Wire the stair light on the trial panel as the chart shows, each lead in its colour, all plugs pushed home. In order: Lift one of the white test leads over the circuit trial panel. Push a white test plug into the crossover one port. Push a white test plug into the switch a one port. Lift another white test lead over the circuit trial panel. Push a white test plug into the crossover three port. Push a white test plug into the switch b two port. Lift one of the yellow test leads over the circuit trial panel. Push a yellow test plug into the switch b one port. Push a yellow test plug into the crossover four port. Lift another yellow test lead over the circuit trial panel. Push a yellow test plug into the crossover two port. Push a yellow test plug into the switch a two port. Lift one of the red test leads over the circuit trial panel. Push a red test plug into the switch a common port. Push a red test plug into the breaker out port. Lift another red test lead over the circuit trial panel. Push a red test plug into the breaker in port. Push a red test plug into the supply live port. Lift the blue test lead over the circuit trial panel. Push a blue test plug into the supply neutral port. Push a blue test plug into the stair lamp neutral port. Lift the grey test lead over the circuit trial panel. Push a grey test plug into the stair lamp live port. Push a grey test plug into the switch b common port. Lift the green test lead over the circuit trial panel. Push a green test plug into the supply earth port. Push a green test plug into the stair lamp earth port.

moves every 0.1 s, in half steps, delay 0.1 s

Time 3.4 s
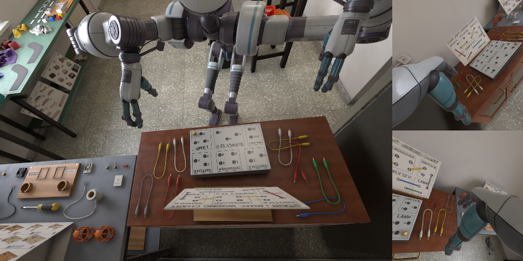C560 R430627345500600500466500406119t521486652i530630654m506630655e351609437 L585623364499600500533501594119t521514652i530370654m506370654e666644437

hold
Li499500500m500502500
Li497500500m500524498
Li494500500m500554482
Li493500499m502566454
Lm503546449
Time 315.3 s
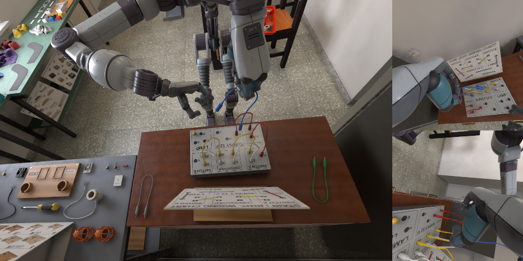C560 R483649350559554440570503571028t524525633i524592635m509554593e342606424 L510591327494598518473481594000t524451634i528435636m509444579e609562388

R511546454e527516463 L449568539506508502500
R519534462e525512465 L457562533504506502500
R519526476 L465560527504506502500
R512510486 L474548519504504502500e496522492
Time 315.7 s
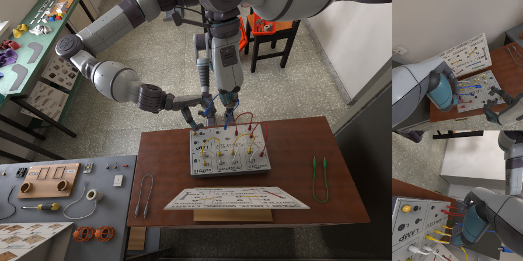C560 R486658342559555441568504573028t524525633i524592635m509554593e347610417 L500605335494597522477477595000t524451634i528435636m509444579e605568384

R504502496 L480538516502504502500e494514494
L484532514502502502500e498512496
L490526510
L494514504
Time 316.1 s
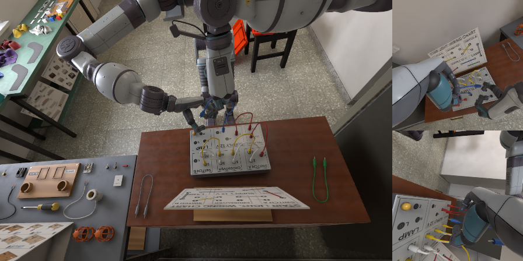C560 R487659341559555441569505572028t524525633i524592635m509554593e348611415 L496613338494597524480475595000t524451634i528435636m509444579e604572383

hold
hold
hold
hold
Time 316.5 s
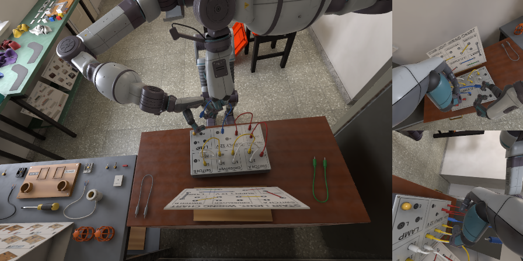C560 R487659341559555441569505572028t524525633i524592635m509554593e348611416 L496614338494597524480475595000t524451634i528435636m509444579e604573382

hold
hold
hold
R506504498
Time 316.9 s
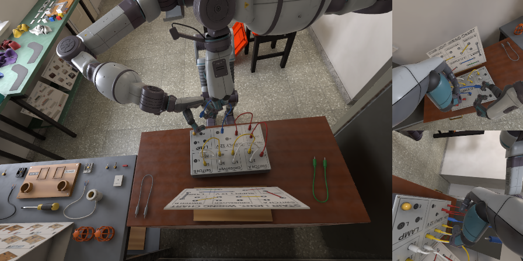C560 R487659341559555441569505572028t524525633i524592635m509554593e348611416 L496614338494597524480475595000t524451634i528435636m509444579e604573382

R530520493t500504500i500496500
R556536483t500505500i501495500
R571536470i501495500e551516439
R567526461500500502500t500503500i501495500
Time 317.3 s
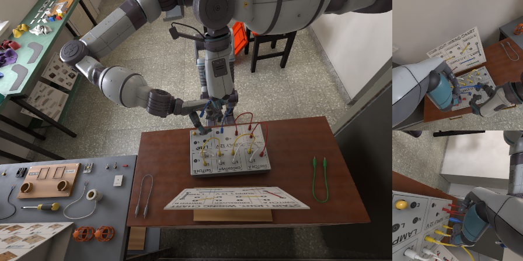C560 R494664338559555441569504573022t524528633i525588635m509554593e352613411 L496614338494597524480475595000t524451634i528435636m509444579e604573382

R543512473t500502500i500495500
Rt500502500i500495500
R498498502t500503500i500495500
Rt500503500i501495500
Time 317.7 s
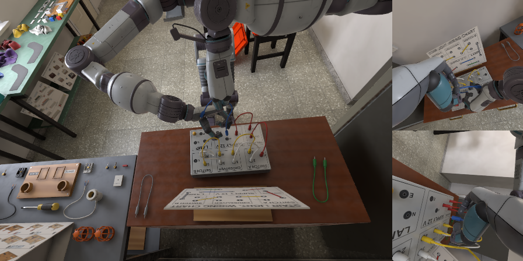C560 R502666334559555441569505573016t524531633i526582635m509554593e359615402 L496614338494597524480475595000t524451634i528435636m509444579e604573382

Rt500503500i501495500
Rt500503500i501495500
Rt500503500i500495500
Rt500504500i500495500
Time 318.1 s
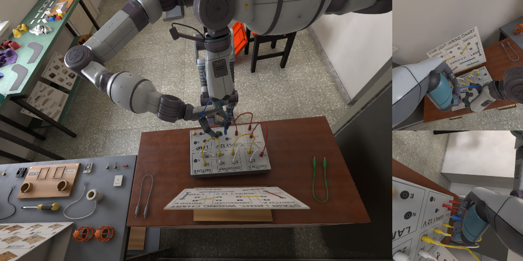C560 R502666334559555441569505573009t524535633i527575635m509554593e359615403 L496614338494597524480475595000t524451634i528435636m509444579e604573382

Rt500504500i501495500
Rt500504500i501495500
Rt500504500i501495500
Rt500504500i500495500
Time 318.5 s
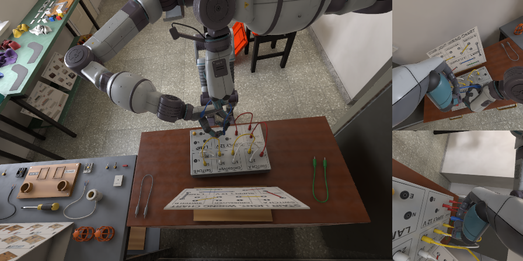C560 R501666334559555441569505573001t524540633i528569635m509554593e359615403 L496614338494597524480475595000t524451634i528435636m509444579e604573382

Rt500502499i500498499
Rt501508495i501493495m500500497
Rt502514493i503488492m500499496
Rt502515492i503486491m500500496
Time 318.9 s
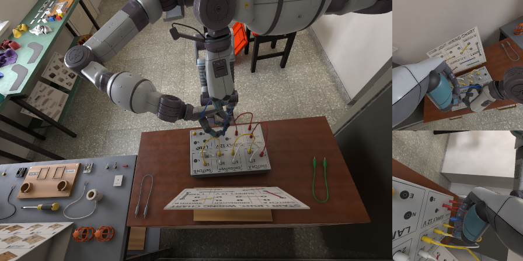C560 R502666334559555441569505573000t524542633i528567635m509555591e359615403 L496614338494597524480475595000t524451634i528435636m509444579e604573382

Rt502516493i502484491m500500496
Rt501513494i499488493m500500496
Rt502508497i501491496m500500496
Rt502507497i502493496m500500496
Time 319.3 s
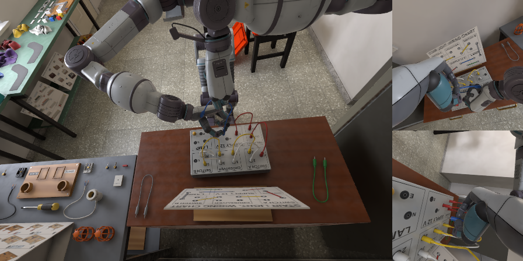C560 R502666334559555441569505573000t524542633i527567636m509554586e359615403 L496614338494597524480475595000t524451634i528435636m509444579e604573382

Rt501506498i501494497m500500498
Rt500502499i500498499m500500501
Rt499500500i499500500m500500503
Rt500499500i500501500m500500502
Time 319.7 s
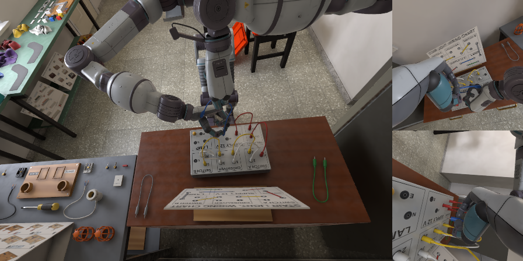C560 R502666334559555441569505573000t524542633i528567636m509554584e359615403 L496614338494597524480475595000t524451634i528435636m509444579e604573382

hold
Rt500499499i500501499
Rt500497499i499503499
Rt500492501i498510499m500500502
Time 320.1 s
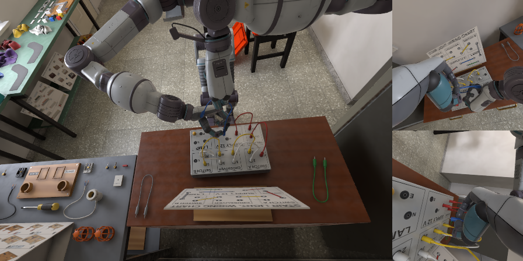C560 R502666334559555441569505573001t524540633i527569636m509554585e359615403 L496614338494597524480475595000t524451634i528435636m509444579e604573382

Rt500491501i498512500m500500503
Rt500490501i498513500m500500506
Rt501491500i499511500
Rt500490504i499510500m500500504
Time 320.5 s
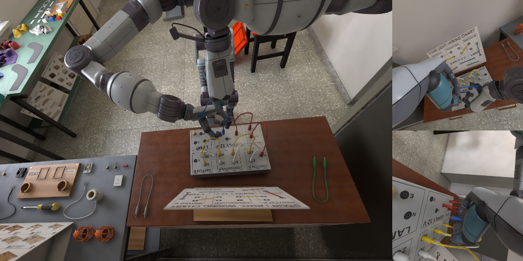C560 R502666334559555441569505573019t524530634i526583635m509554590e359615403 L496614338494597524480475595000t524451634i528435636m509444579e604573382

Rt500494502
Rt500498500
Rt500501497
Rt500502498
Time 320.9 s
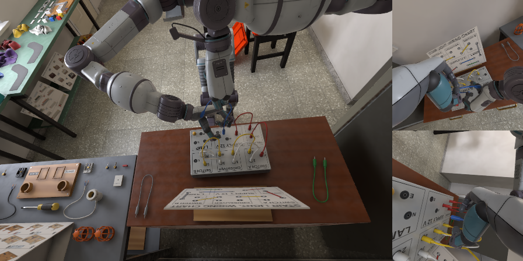C560 R502666334559555441569505573029t524523635i525591635m509554593e359615403 L496614338494597524480475595000t524451634i528435636m509444579e604573382

hold
R500498500
R498498502
R490500510
R480500520
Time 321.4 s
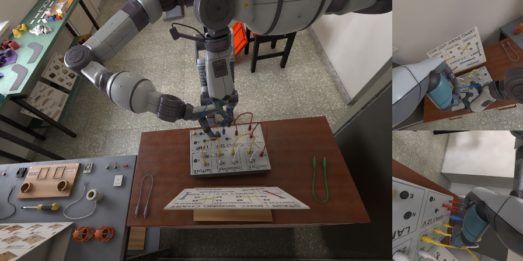C560 R501666334559555441569505573027t524525634i525591635m509554593e359614403 L496614338494597524480475595000t524451634i528435636m509444579e604573382

R467494523
R457484523e467490537
R452476519500500498500e467486539
R454470511
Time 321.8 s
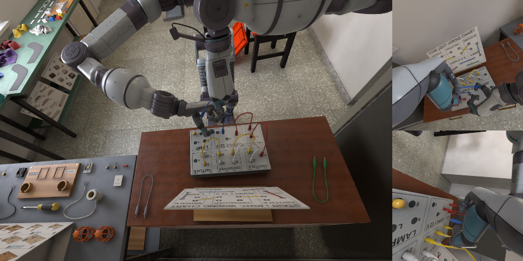C560 R494664339559555440569505572027t524525634i525591635m509554593e354614408 L496614338494597524480475595000t524451634i528435636m509444579e604573382

R464476507
R476482503
R488494502
R496498500
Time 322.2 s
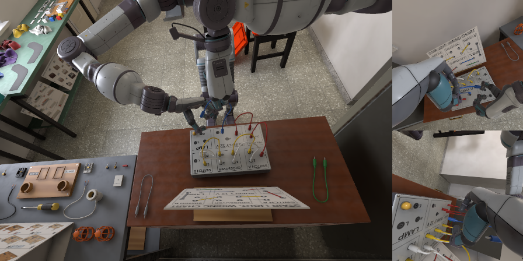C560 R487659340559554440569505572027t524525634i525591635m509554593e348611415 L496614338494597524480475595000t524451634i528435636m509444579e604573383

hold
hold
R528518493i500498500
R558536485t500503500i500495500e537514453
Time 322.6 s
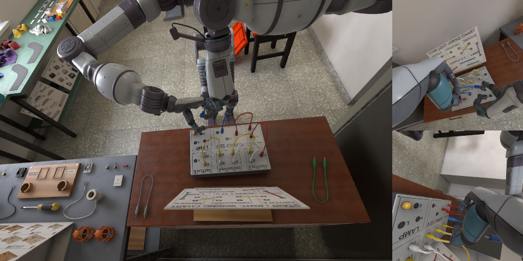C560 R487659340559554440569505572027t524525634i525591635m509554593e348611415 L496614338494597524480475595000t524451634i528435636m509444579e604573383

R575538472e551514437
R567524463t500505500i500495500e553512441
R543512473t500504500i500495500e535506463
Rt500504500i500495500
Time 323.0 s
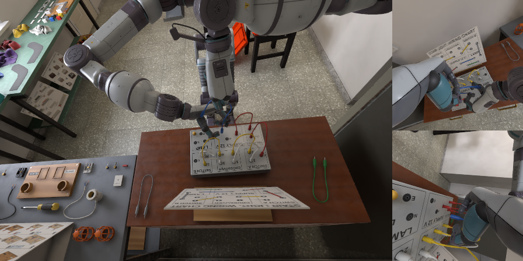C560 R501666334559555441569504573020t524529634i525585635m509554593e357615405 L496614338494597524480475595000t524451634i528435636m509444579e604573382

R498498502498500500500i501495500
Rt500503500i501495500
Rt500503500i501495500
Rt500504500i500495500
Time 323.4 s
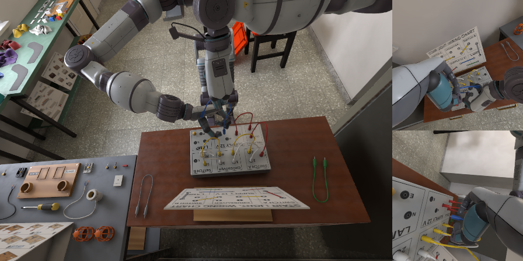C560 R501666334559554440569505573013t524533634i526579635m509554593e359615403 L496614339494597524480475595000t524451634i528435636m509444579e604573383

Rt500504500i500495500
Rt500504499i500495500
Rt500504499i501495500
Rt500503500i501495500
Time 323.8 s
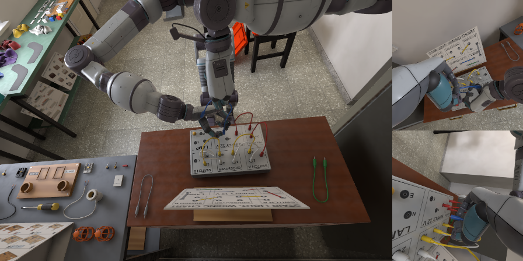C560 R502666334559554440569505573005t524538633i527572636m509554593e359615403 L496614338494597524480475595000t524451634i528435636m509444579e604573383

Rt500504500i501495500
Rt500504500i500495500
Rt500503498i500497498
Rt501508496i501492495m500500497
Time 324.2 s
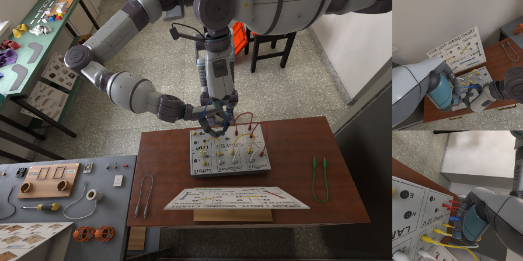C560 R501666334559554440569505573000t524540634i527568637m509554593e359615403 L496614338494597524480475595000t524451634i528435636m509444579e604573383

Rt502514493i503487491m500499496
Rt502518492i503484490m500500496
Ri503485491m500500496
Rm500500496
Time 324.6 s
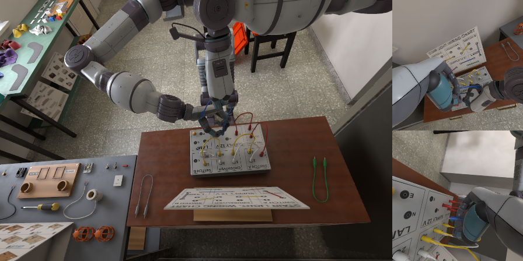C560 R501666334559554440569505573000t523542633i529567635m509554588e359615403 L496614338494597524480475595000t524451634i528435636m509444579e604573383

Rt503516492m500500496
Rm500500496
R502502500502500498500 L502504500
R508512504508500486500m500500496 L510532500
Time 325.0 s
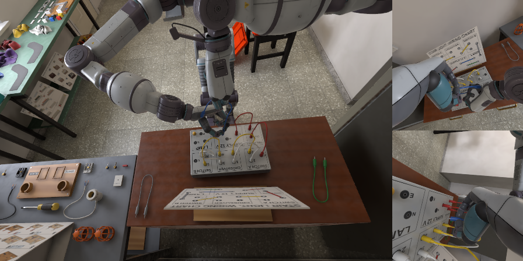C560 R501666334559554440569505573000t523542633i528567635m509554583e359615403 L496614338494597524480475595000t524451634i528435636m509444579e604573383

R516526506515500474500 L518562500
R516548504515500472500 L524582501
R512556502513500476500m500502498e512586522 L524574501
R506540502506500484500 L516548500
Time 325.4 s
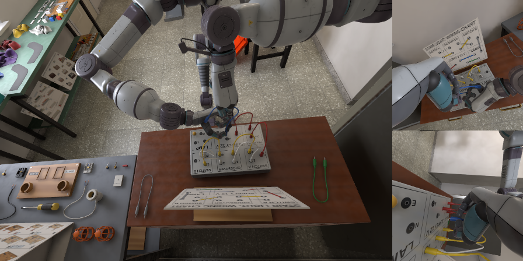C560 R504672335567550445568488572000t523542633i528567635m509554580e360627406 L500627338494597524480475595000t524451634i528435636m509444579e607579383

R504514502
L500498502
hold
hold
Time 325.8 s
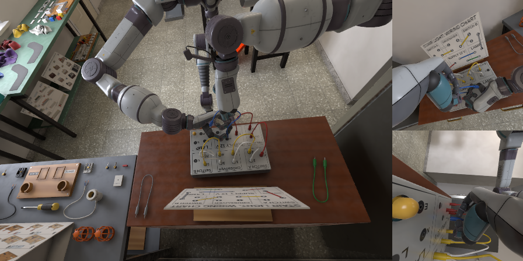C560 R505676336570548446567483572000t523542633i528567635m509556578e361634408 L501631339493597524480475595000t524451634i528435636m509444579e610582384

hold
hold
R500500498 L502500498
R500500500
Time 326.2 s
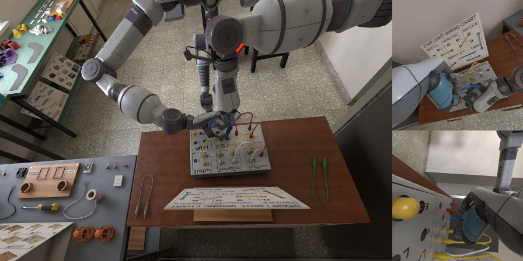C560 R505676335570548446567483572000t523542633i528567635m509556578e361634408 L501631338494597524480475595000t524451634i528435636m509444579e610582384

hold
hold
hold
R500504500
R500506500
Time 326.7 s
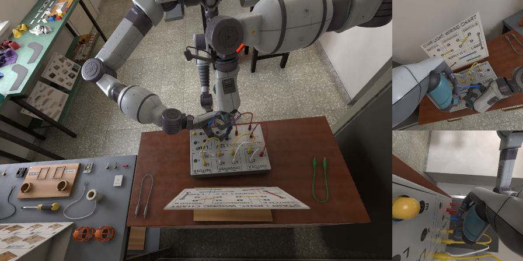C560 R505676335570548446567483572000t523542633i528567635m509556578e361634408 L501631338494597524480475595000t524451634i528435636m509444579e610582384

R500508500
R500508500e502512504
R500510500e504518506
R500510500e504520506
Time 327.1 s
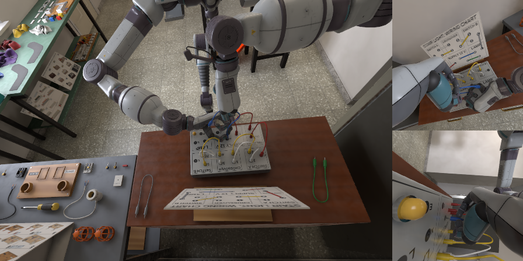C560 R505678336570548446567483572000t523542633i528567635m509556578e362636408 L501631338494597524480475595000t524451634i528435636m509444579e610582384

Re502512504
hold
R500500500
hold
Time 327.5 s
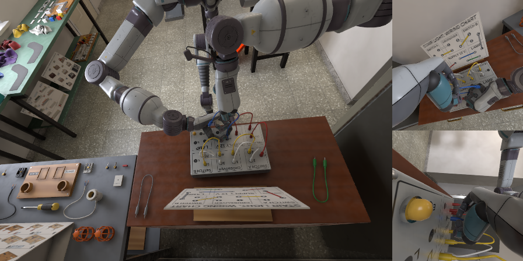C560 R505679336570548446567483572000t523542633i528567635m509556578e362638409 L501631338494597524480475595000t524451634i528435636m509444579e610582384

R500502500
R500508500
R500514500
R498518498502496500500
R498520496504488498500
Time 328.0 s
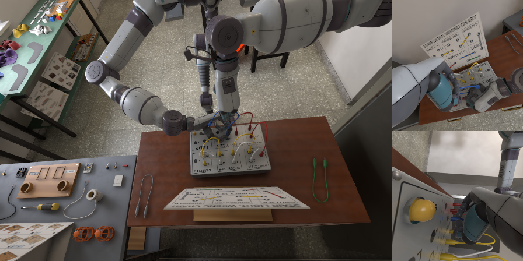C560 R505679336570548446567483572000t522542633i528567635m509556578e362639409 L501631338494597524480475595000t524451634i528435636m509444579e610582384

R498518494504478496500e528534491
R498520494504474498500e534542491
R500520496504490498500
R502520496502510498500
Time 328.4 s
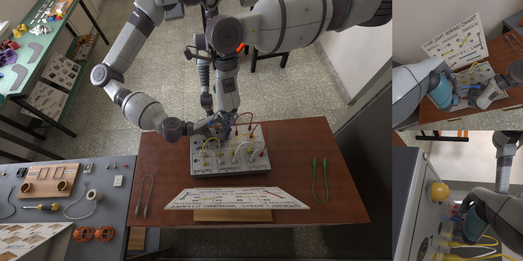C560 R505681336577548457557481580000t521543632i528567635m509556578e366644408 L501631339494597524480475595000t524451634i528435636m509444579e610582384

R500514498500522500500
R500516498500524500500 L498500500
hold
R498516496500506500500
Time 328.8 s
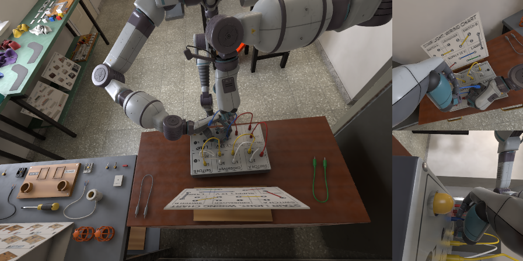C560 R505682336572548449565480573000t521543632i528567634m509556578e365646411 L501631339493597524480475595000t524451634i528435636m509444579e610582384

hold
hold
R498508498t505512495i502488494
R500500500t501504498i500496498
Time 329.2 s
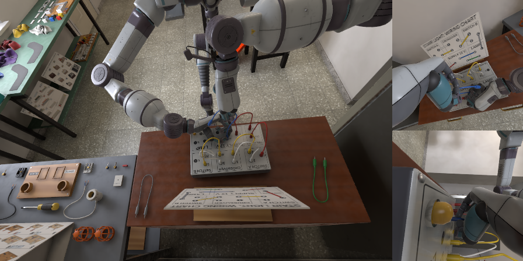C560 R505682335570548448567480571000t520543632i528567634m509556578e364646411 L501631339494597524480475595000t524451634i528435636m509444579e610582384

R500500500t499500500i499500500
R496498502500500500500t500499500i499501500
R480488514i500501500e480482512
R461474529t501499499
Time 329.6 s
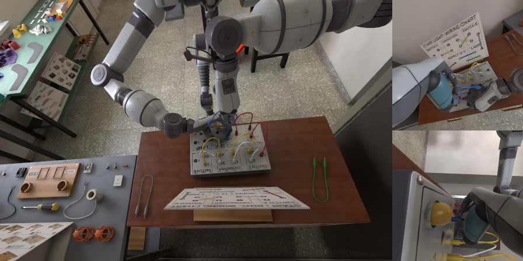C560 R505682336570548448567479571000t520542633i528568635m509556578e363645412 L501631338494597524480475595000t524451634i528435636m509444579e610582384

R443458547498500502500t500497500i500502499 L494500502
R437446563498498504500t501494500i498509500m500499506 L488500506
R440440575496498510500t502491501i498512500m500499507e433430555 L482500508e488492494
R450442585496498518500t503490501i498513500m500500507e437416549 L478502510
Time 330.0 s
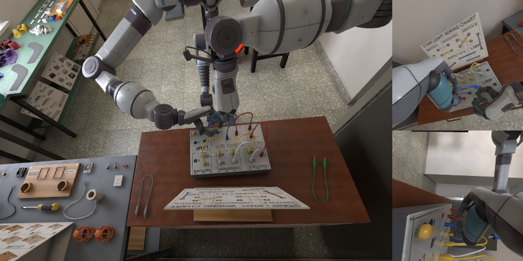C560 R495674344569549447568481571005t521539632i528572635m509556580e353638420 L500631338493597524480475595000t524451634i528435636m509444579e609582383

R454438583493498524500t502490501i498512501m500500507e443408545 L472502511
R450434573491498528500t501490503i498511501m500500507e453408543 L468504513
R443424545489498534500t501494501i499507500m500499505 L468500511
R440418515489498538500t501498499 L472500509
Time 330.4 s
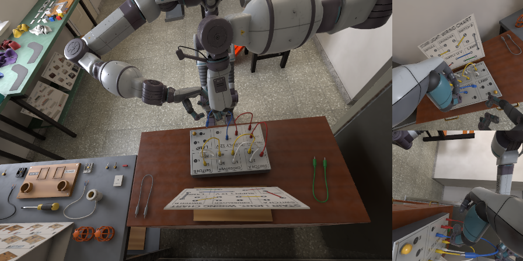C560 R484662361561556444569496572025t523526634i525588635m509555590e340619430 L494631341493597524480475595000t524451634i528435636m509444579e604581381

R442420481489498538500t500501498 L480502506
R447424451489498536500t500501499 L488502502
R454434425491498530500e517460460 L494502500
R462444413493500526500e523466451
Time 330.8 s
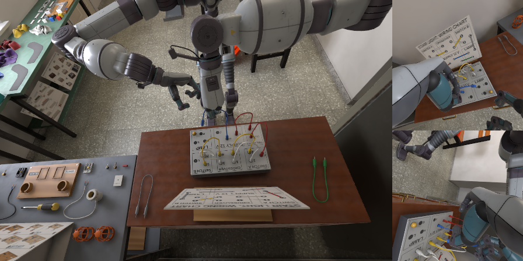C560 R471645359547564439566520572028t524525633i525592635m509554592e338607432 L490631342494597524480475595000t524451634i528435636m509444579e601581379

R474460423494500520500
R481474446496502514500
R491484470498502508500
hold
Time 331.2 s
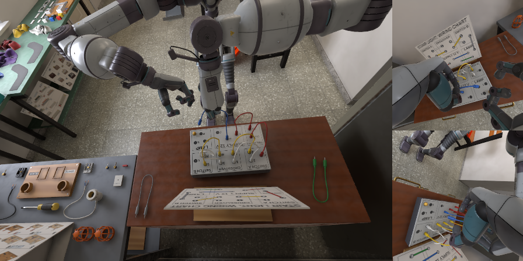C560 R465637344538567437562532571028t524525633i525592635m509554592e342602423 L490632342494597524480475595000t524451634i528435636m509444579e600581379

hold
hold
hold
hold
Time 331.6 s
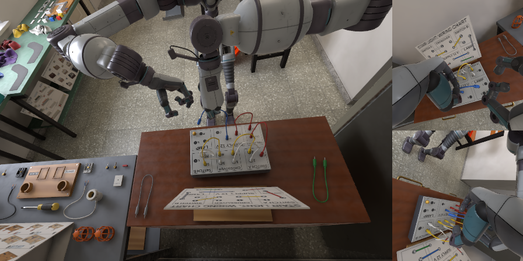C560 R464636343537568436562533571028t524525633i525592635m509554592e342601422 L489631342494597524480475595000t524451634i528435636m509444579e600581379

hold
R510514500500500498500t500504500i500497500
R522530500502498494500t500505500i500495500
R536546499504498492500
